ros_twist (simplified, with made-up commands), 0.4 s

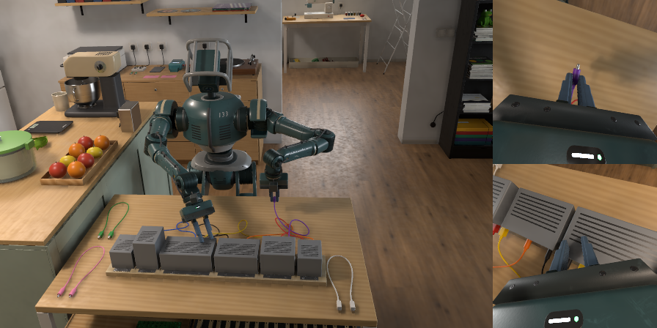R 704 65 106, 52 36 -77, 54 -84 -2, 25. L 372 290 72, -24 1 -97, 0 100 1, 11. Base. Camera 1986 354 1020, -89 -10 -44, -9 100 -4

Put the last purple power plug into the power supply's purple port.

right_twist: {linear: {x: 0.000, y: 0.000, z: 0.000}, angular: {x: 0.00, y: 0.00, z: 0.00}}
right_gripper: {position: 0.025}
left_twist: {linear: {x: 0.110, y: -0.027, z: 0.027}, angular: {x: 0.25, y: -0.22, z: 1.35}}
left_gripper: {position: 0.000}
cmd_vel: {linear: {x: 0.000, y: 0.000}, angular: {z: 0.000}}
